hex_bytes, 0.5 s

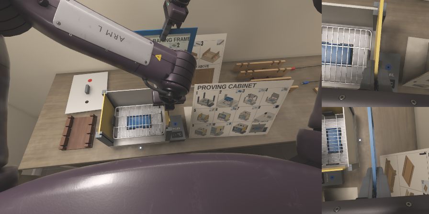R 8 305 486, -36 93 0, -9 -3 100, 4. L 22 471 285, -4 95 31, 99 1 10, 3. Base. Head -6 60. Camera 686, 0 87 49, 100 0 0

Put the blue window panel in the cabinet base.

800800800800800800FFF735801A45800800800FEF800800800800800
